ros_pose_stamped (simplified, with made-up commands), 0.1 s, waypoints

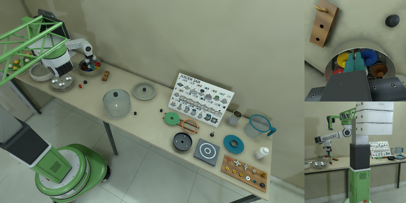R 711 169 904, 0 -1 -100, -87 49 0, 5. Base. Camera -149 -815 1977, 57 24 -79, 45 -89 4
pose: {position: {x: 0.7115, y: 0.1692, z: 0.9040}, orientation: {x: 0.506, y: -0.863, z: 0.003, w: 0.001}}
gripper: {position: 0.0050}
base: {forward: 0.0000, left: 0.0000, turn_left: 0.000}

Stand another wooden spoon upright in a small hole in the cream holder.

pose: {position: {x: 0.7115, y: 0.1689, z: 0.8963}, orientation: {x: 0.506, y: -0.863, z: 0.003, w: 0.001}}
gripper: {position: 0.0000}
base: {forward: 0.0001, left: -0.0003, turn_left: 0.000}
